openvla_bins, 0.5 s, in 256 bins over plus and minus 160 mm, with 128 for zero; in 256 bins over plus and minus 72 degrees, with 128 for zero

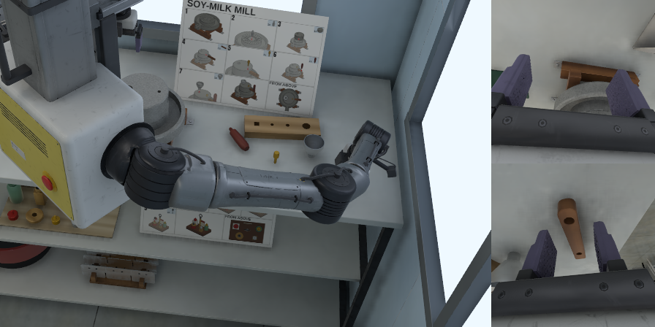R 259 47 1805, -34 63 70, 4 75 -66, 48. L -355 -343 1900, -8 66 75, 99 12 1, 94. Base. Camera 2197, 8 -66 -75

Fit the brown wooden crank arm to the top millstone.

122 136 137 128 128 128 93 128 128 128 128 128 128 255 128 128 128
